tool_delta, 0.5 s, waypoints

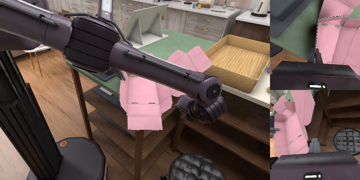R 198 471 483, -7 72 70, 85 40 -34, 0. L -57 491 733, 48 88 0, 88 -48 1, 3. Base. Camera 544, 1 61 79, 100 -1 0

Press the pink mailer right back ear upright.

R500500500 L510504503500500501527 B500500500
